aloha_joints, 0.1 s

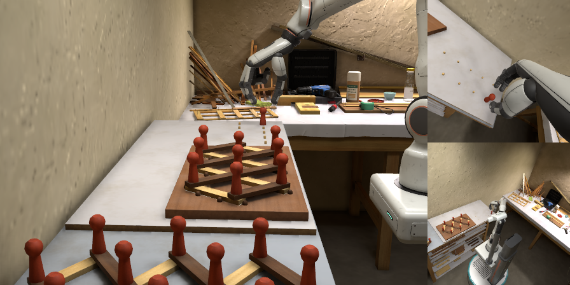R joints 52 2 107 21 60 -87, 472 -340 98, 0 -1 -100, 100 -1 0, 43, tips 21 34 176, 34 99 178, 9 99 178, -14 57 94, -31 55 85. Torso joints 401. Base. Camera 543 1243 363, 5 -97 -25, -100 -5 -1
[0.909, 0.043, 1.876, 0.363, 1.042, -1.511, 0.32, 0.021, 0.034, 0.176, 0.034, 0.099, 0.178, 0.009, 0.099, 0.178, -0.014, 0.057, 0.094, -0.031, 0.055, 0.085, 0.401, 0.000, 0.000, 0.000]

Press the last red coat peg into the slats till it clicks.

[0.910, 0.053, 1.896, 0.387, 1.021, -1.537, 0.26, 0.021, 0.038, 0.176, 0.034, 0.095, 0.178, 0.009, 0.094, 0.178, -0.014, 0.057, 0.094, -0.030, 0.055, 0.085, 0.401, 0.000, 0.000, 0.000]
